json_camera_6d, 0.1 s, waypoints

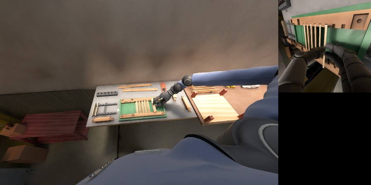R 155 107 897, -62 57 55, 78 34 53, 0, tips 0 -12 176, 15 11 178, -15 11 178. Base. Head -15 50. Camera 836, 0 -63 -77
{"arm": {"position": [0.155, 0.107, 0.897], "rotation": [-0.113, -0.750, 0.651, 0.780, 0.339, 0.526], "gripper": 0.000, "thumb": [0.000, -0.012, 0.176], "index": [0.015, 0.011, 0.178], "middle": [-0.015, 0.011, 0.178]}, "base": [0.000, 0.000, 0.000], "head": [-0.264, 0.881]}

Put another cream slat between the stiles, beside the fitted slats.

{"arm": {"position": [0.152, 0.109, 0.901], "rotation": [-0.108, -0.741, 0.663, 0.775, 0.355, 0.523], "gripper": 0.000, "thumb": [0.000, 0.012, 0.164], "index": [0.015, -0.007, 0.169], "middle": [-0.015, -0.007, 0.170]}, "base": [0.000, 0.000, 0.000], "head": [-0.257, 0.884]}
